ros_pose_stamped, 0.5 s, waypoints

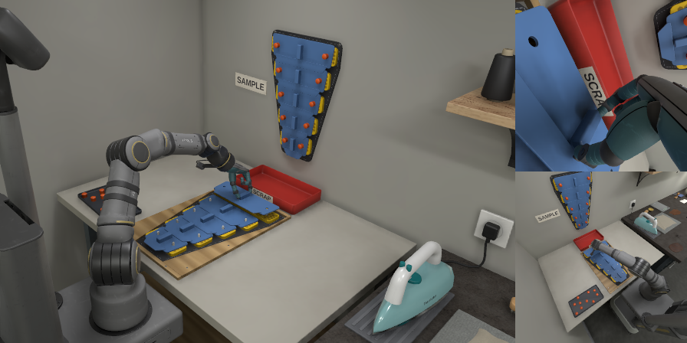R 602 115 56, -1 -40 -92, 100 -2 0, 28, tips 13 10 105, 13 64 105, 6 38 53. Base. Camera -379 -830 809, 66 60 -44, 69 -73 4
pose: {position: {x: 0.6022, y: 0.1146, z: 0.0564}, orientation: {x: 0.698, y: 0.686, z: -0.148, w: 0.143}}
gripper: {position: 0.0280}
thumb: {thumb_x: 0.0127, thumb_y: 0.0104, thumb_z: 0.1046}
index: {index_x: 0.0129, index_y: 0.0641, index_z: 0.1052}
middle: {middle_x: 0.0055, middle_y: 0.0379, middle_z: 0.0527}
base: {forward: 0.0000, left: 0.0000, turn_left: 0.000}

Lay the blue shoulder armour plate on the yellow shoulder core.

pose: {position: {x: 0.6030, y: 0.1138, z: 0.0380}, orientation: {x: 0.698, y: 0.686, z: -0.148, w: 0.143}}
gripper: {position: 0.0130}
thumb: {thumb_x: 0.0132, thumb_y: 0.0210, thumb_z: 0.1036}
index: {index_x: 0.0137, index_y: 0.0542, index_z: 0.1040}
middle: {middle_x: 0.0055, middle_y: 0.0374, middle_z: 0.0534}
base: {forward: -0.0001, left: 0.0000, turn_left: 0.000}
